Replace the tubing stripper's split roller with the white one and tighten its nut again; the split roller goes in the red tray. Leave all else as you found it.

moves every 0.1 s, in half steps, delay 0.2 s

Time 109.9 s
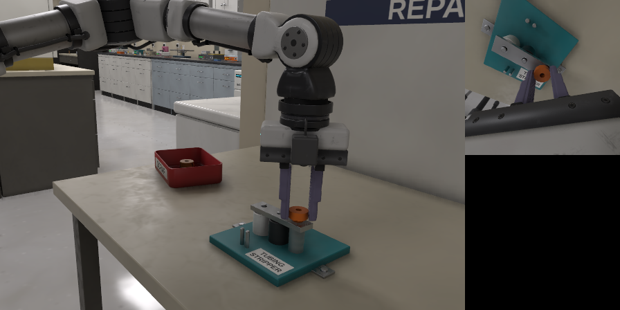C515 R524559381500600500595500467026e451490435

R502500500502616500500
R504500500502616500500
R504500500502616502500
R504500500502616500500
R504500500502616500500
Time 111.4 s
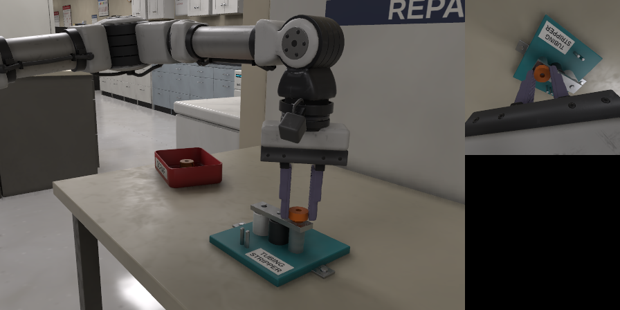C515 R524559381500600500405500532026e453501437

R500500496500618500500
R500500496502618500500
R500500496502616500500
R500500498502616502500
R498500498502616502500
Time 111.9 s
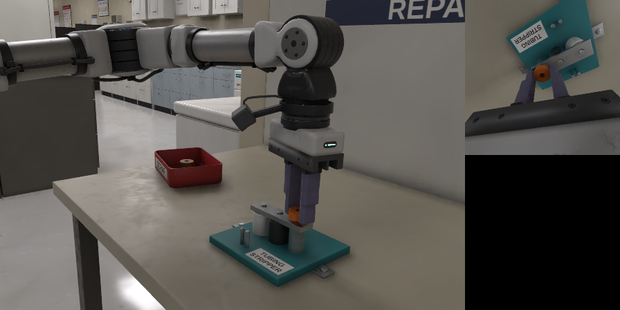C515 R524559381500600500471500596026e453503437

R498500498502608500510e502512500
R498500498502570500509
R500500500502528500500
hold
hold
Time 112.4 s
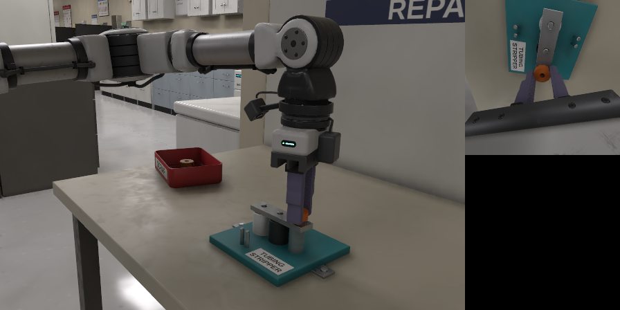C515 R524559381500600499551500586026e453505437

hold
hold
hold
R500500500500458500500
R500500500500414500500
R500500500500392500500
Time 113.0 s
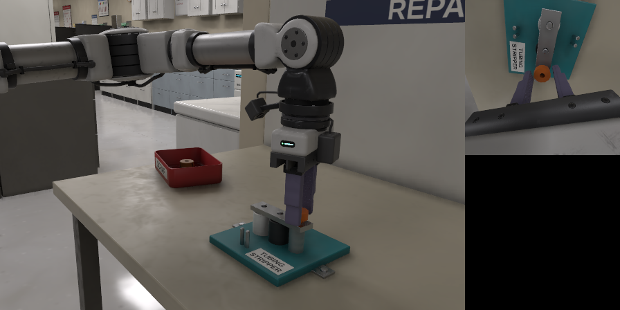C515 R524559381500600500549500587035e453505437

R498500500498392500500
R500500500498392500500
R500500500500392500500
R500500500500392498500
R500500500500392498500
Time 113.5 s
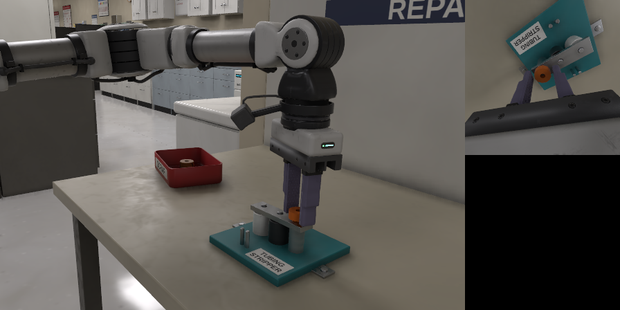C515 R524559381500600500457500590035e453503437

R500500500498392500500
R500500498498392500500e502498498
R500500500498390498500
R500500500500390498500
R500500500500392500500
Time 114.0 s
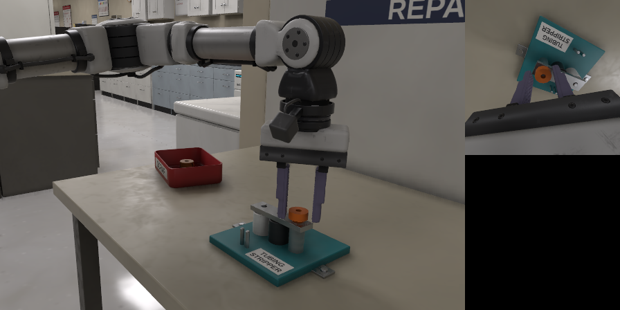C515 R524559381500600500400500505035e453501437

R500500500498392500500
R500500500498392500500
R500500500500392500500
R500500500500392500500
R500500500500392498500
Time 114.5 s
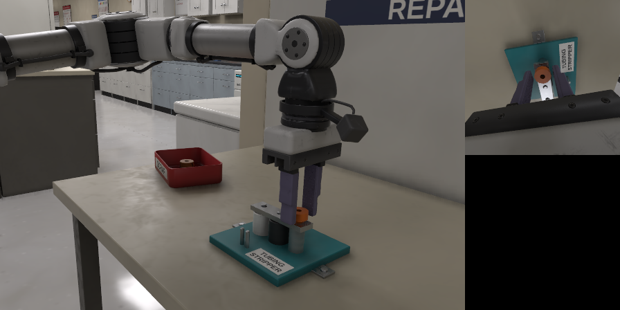C515 R524559381500600500432499426035e452499436

R500500500500392498500
R500500500498392500500
R500500500498392500500
R500500500500392500500
R500500500500392500500e500488496
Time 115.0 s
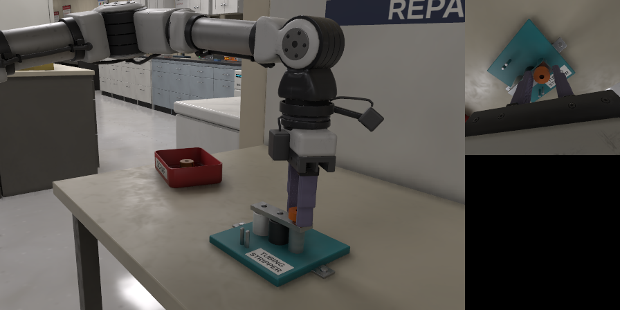C515 R524559381500600500532500405035e452494436

R500500500500392498500
R500500500500392498500
R500498500500398500500
R500500500498434500500
hold
